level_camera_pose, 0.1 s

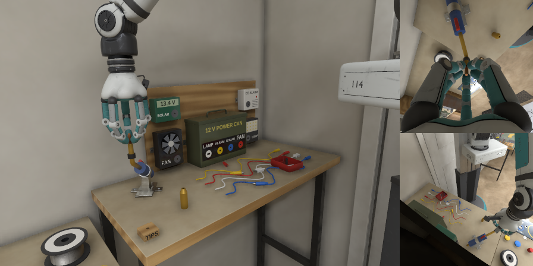R -176 135 571, 0 100 0, 32 0 -95, 17, tips 0 -16 146, 16 -5 146, 10 13 146, -10 13 146, -15 -5 146. Camera 1194, -1 23 97, 100 4 0
R456534393500600500532500405017t500500500i500500500m500500500r500500500l500500500

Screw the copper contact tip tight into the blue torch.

R456534393500600500570500429016t500499500i501500500
